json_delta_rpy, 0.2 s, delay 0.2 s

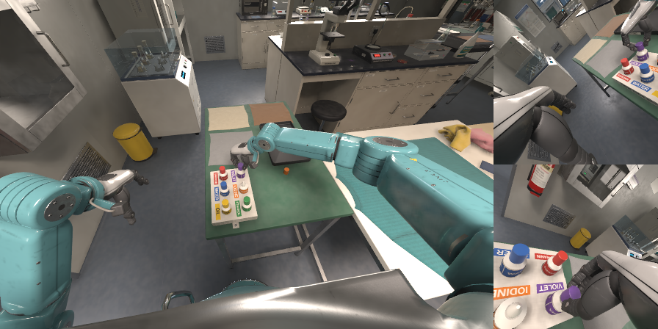R 560 -46 897, 0 0 -100, 69 72 0, 16, tips 15 30 125, 21 62 126, 4 60 126. L 379 254 1020, 0 0 -100, -100 0 0, 96, tips 15 12 123, 21 -106 124, 4 -106 125. Base. Head -8 50. Camera 123 -11 1427, 64 -9 -77, -14 -99 0

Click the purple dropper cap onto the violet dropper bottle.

{"right": {"position": {"x": 0.1, "y": 0.1, "z": -3.7}, "grip": 0.01}}
